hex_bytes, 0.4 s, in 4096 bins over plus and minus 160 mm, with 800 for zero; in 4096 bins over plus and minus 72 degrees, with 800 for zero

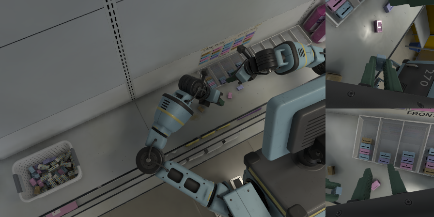R 308 1053 520, -37 92 13, 61 14 78, 31. L 251 1068 409, 66 75 -3, 67 -61 -42, 16. Base. Camera 2136, 1 94 34, 100 -1 0

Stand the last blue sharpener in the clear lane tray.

6AE44476792F9E9552B8A82D7DF7C174382E5EAE47800800800
